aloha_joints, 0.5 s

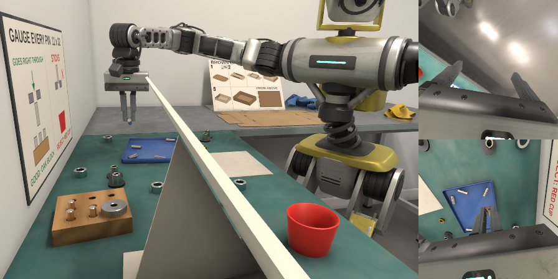R joints 113 63 -112 88 -81 91 -32, 462 -391 924, -3 -4 -100, 82 -57 0, 10. L joints 38 106 -31 112 105 -92 13, 303 463 960, 0 0 -100, 0 100 0, 110. Torso joints 331. Base. Camera 882 324 1096, -69 -67 -28, -70 71 3
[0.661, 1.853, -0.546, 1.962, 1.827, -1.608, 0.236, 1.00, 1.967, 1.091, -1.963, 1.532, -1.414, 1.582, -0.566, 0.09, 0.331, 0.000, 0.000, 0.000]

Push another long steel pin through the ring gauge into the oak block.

[0.662, 1.853, -0.546, 1.961, 1.828, -1.608, 0.235, 1.00, 1.856, 0.954, -1.845, 1.494, -1.323, 1.210, -0.255, 0.00, 0.331, 0.000, 0.000, 0.000]
